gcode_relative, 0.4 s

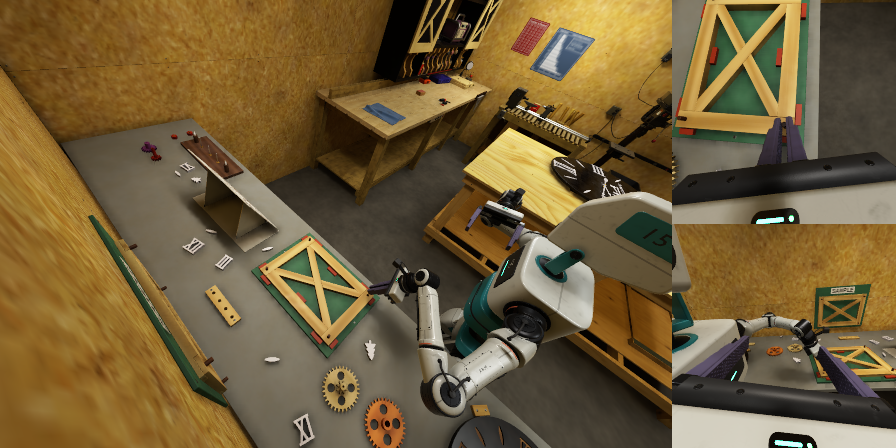R 270 14 387, -4 99 -16, 98 0 -21, 128. L 453 321 83, 45 9 -89, 21 -98 0, 9. Base. Camera 402 860 930, 33 -59 -74, -71 -67 21

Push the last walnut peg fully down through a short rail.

T2 G91 G1 X-0.1 Y0.1 Z-9.4 A0.0 B0.0 C0.0 S0.0
